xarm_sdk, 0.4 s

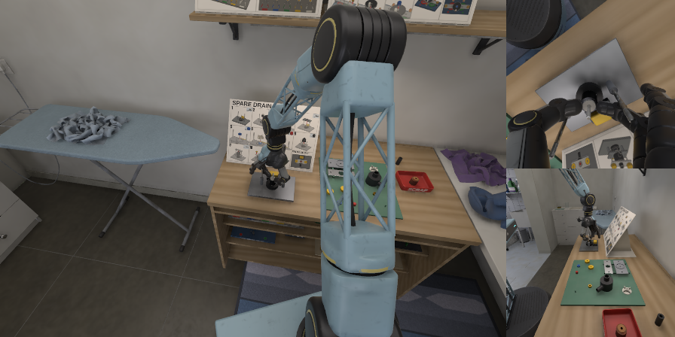R 687 -67 860, -1 0 -100, 86 52 -1, 21, tips 0 -25 159, 30 95 176, 0 19 161, -30 95 176. Camera 19 184 1639, 68 -17 -71, -24 -97 0
arm.set_servo_cartesian([687.5, -67.3, 859.6, -179.6, -0.3, 121.2])
arm.set_gripper_position(117)
arm.move_thumb(0.0, -25.4, 158.7)
arm.move_index(30.3, 95.0, 176.3)
arm.move_middle(0.0, 18.9, 160.8)
arm.move_ring(-30.3, 95.2, 175.9)

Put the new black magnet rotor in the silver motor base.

arm.set_servo_cartesian([687.5, -67.5, 843.9, -179.7, -0.2, 121.2])
arm.set_gripper_position(34)
arm.move_thumb(0.0, -16.4, 154.4)
arm.move_index(30.3, 94.9, 176.4)
arm.move_middle(0.0, 4.9, 153.8)
arm.move_ring(-30.3, 94.9, 176.0)
